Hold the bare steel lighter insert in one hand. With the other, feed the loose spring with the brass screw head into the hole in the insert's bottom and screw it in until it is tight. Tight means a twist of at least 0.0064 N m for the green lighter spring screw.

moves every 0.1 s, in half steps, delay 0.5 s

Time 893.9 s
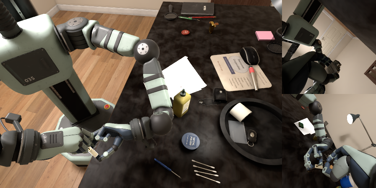C553 R455602287520598505593480530000t514531590i516545592m505538552r491536547e354555292 L459618288437500422578500437031t514483605i519439605m506439605r491464547e496597368

hold
hold
R498502501498496501500
R498504501496490502500
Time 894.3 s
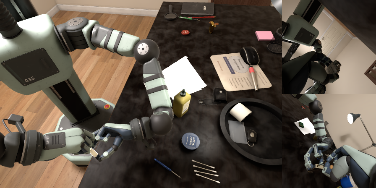C553 R455603287520598505593480530000t514531590i516545592m505538552r491536547e354556292 L459618288437500422578500437031t513483605i519439605m506439605r491464547e496597368

R498508501497484504500
R498508501497478504500
R499510503495472504500t501505498
R499512503494470507500
R499512503494468507500
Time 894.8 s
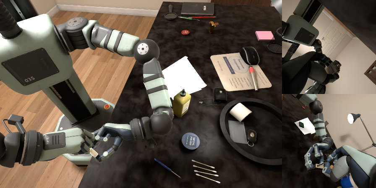C553 R455604287519598505593480532000t514531590i516545592m505538552r491536547e356556292 L459618288437500422578500437031t513483605i519439605m506439605r491464547e496597368

R499510503494468507500
R499510503494468507500
R499510503494468507500
R499508503494470507500
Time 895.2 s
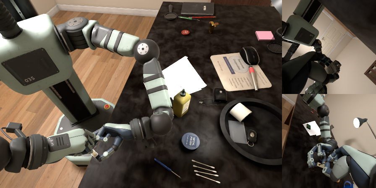C553 R456606287515599505586485549000t514531590i516544592m505538552r491536547e362557294 L459618288437500422578500437031t513483605i519439605m506439605r491464547e496597368

R497508504494470507500
R497506504494472505500
R497506504495476504500
R496506502497482504500
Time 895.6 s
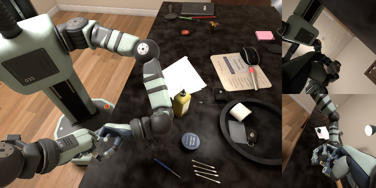C553 R456608287508600504572492569000t514531590i516544592m505538552r491536547e371560297 L459618288438500422578500438031t513483605i519439605m505440605r491464547e496597368

R496504502497486504500
hold
hold
hold
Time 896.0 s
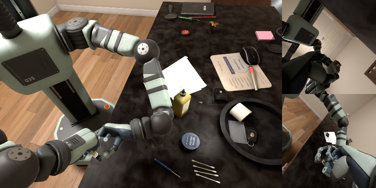C553 R456610287502600500555498584000t514531590i516544591m505538552r491536547e380564301 L459618288438500422578500438031t513483605i519439605m505440605r491464547e496597368

hold
hold
hold
R495500503
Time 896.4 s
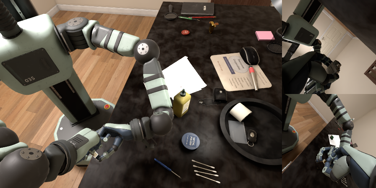C553 R456611287500600499548501588000t514531590i516544591m505538552r491536547e383566303 L459618288438500422578500438031t513483605i519439605m505440605r491464547e496597368

hold
Lt501475492i500511497
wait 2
Lt501473491i499512497m499513495
R496500502
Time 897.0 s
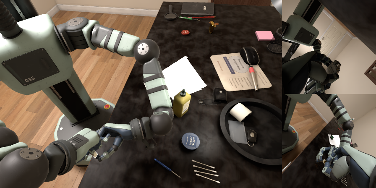C553 R456611287500600499548501588000t514531590i516544591m505538552r491536547e382566302 L459618288437500422578500437031t513483605i519439605m505439605r491464547e496597368

R496502502
hold
R496498502
hold
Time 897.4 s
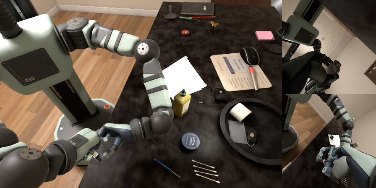C553 R456611287500600499548501588000t514531590i516544591m505538552r491536547e382566302 L459618288437500422578500437031t513483605i521439605m505439605r491464547e496597368

Rt502505498i501496498
hold
hold
hold
R496500500500532500500
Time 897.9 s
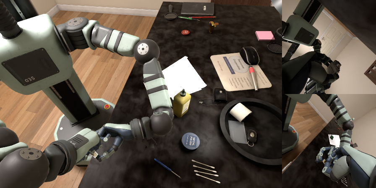C553 R456611287500600499548501588000t514531590i516544591m505538552r491536547e383566303 L459618288438500422578500438030t513483605i521439605m505439605r491464547e496597368

R495500498500566500500t501507496i501493496
R491498500499578498500t501508496
R493498499499578498500 Lt502472491i498513497m500514495
R495500498500576500500t502509496
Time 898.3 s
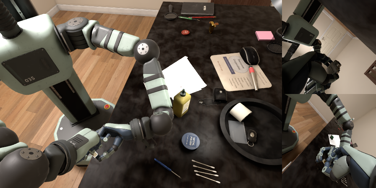C553 R456611287500600499548501588000t515531590i516544592m505538552r491536547e383566303 L459618288437500422578500437030t513483605i521439605m505439605r491464547e496597368

R497502499500576500500
R496500500499578498500
R493500499499578498500e487484506
R494500501500578500500
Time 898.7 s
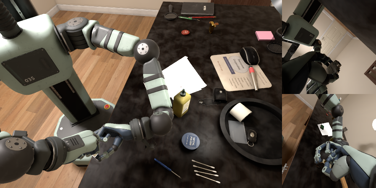C553 R455611287500600499587500550000t515531590i516544592m505538552r491536547e368555298 L459618288437500422578500437030t513482604i521439605m505439605r491464547e496597368

R494500501500576500500 Lt502474491i498512497
R496502502500578500500
R495502503500580500500 L496498502
R495502503498578501500 Lt502473491i498513497
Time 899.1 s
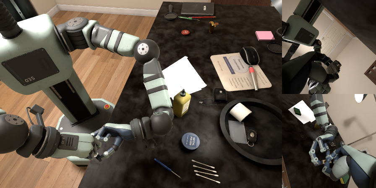C553 R455611286500600500600500493000t515532591i516544592m505538552r491536547e361550299 L459618288437500422578500437030t513482605i521439605m506439605r491464547e496597368

R495500503498572501500t501506497i501494497 Lt502472491
R497500504500546500500t500502499i500498499 Lt501471490i498514497
R498502501500518500500t500499500i500501500
hold
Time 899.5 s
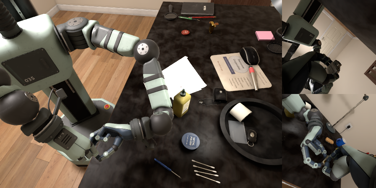C553 R454611286500600500579500438000t515532591i516545592m505538552r491536547e367546306 L459618288437500422578500437030t514482604i520439605m506439605r491464547e496597368

R496500502500498500500t500498500i500502500
Lt501472491i499513497
R499500503t500496501i499503500
Rt500493501i499506500m500499503r500499502
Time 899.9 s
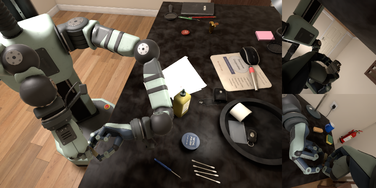C553 R453611287500600499552499414000t515532590i516545592m505538552r491536547e376545314 L459618288438500422578500438030t514482604i520439605m506439605r491464547e496597368

Rt500496500m500498506r500499504 Lt501474492
Rt500499500m500498506r500498505 Li499512497m499513496
Rm500500506r500499505
R498498501502474499500m500501504r500499504 Lt502475492
